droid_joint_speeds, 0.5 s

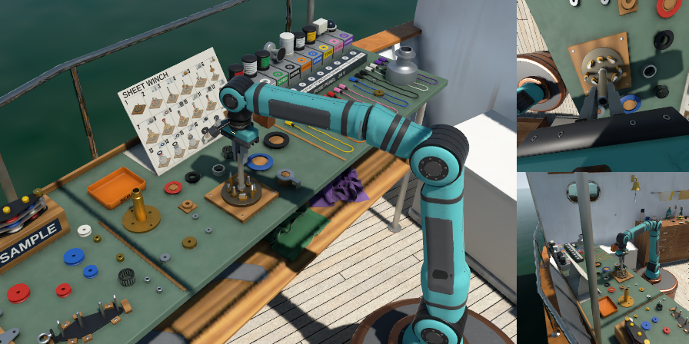R joints -28 7 86 0 87 104, 658 315 162, 0 0 -100, 97 24 0, 17. Base. Camera -420 991 1168, 63 -44 -64, -57 -82 0

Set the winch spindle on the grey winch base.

[0.00, 0.00, 0.00, 0.00, 0.00, 0.00, 0.63, 0.000, 0.000, 0.000]
